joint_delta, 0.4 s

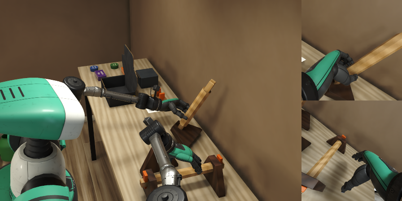R joints 114 25 -96 109 -114 83 -93, 492 20 203, 0 -1 -100, 100 0 0, 96, tips 15 -12 123, 21 106 124, 4 106 125, -13 107 122, -28 104 102. L joints 98 66 -112 70 25 10 143, 699 419 146, 57 -70 -43, -79 -62 -4, 32, tips 15 -22 124, 21 -69 125, 4 -69 125, -12 -69 122, -27 -65 109. Torso joints 225. Base. Camera 111 -814 1022, 27 82 -51, 95 -31 0

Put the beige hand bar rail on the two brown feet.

L665432272455383622626485t503468490i499516495m500507498r500506498l500500500 B500500500
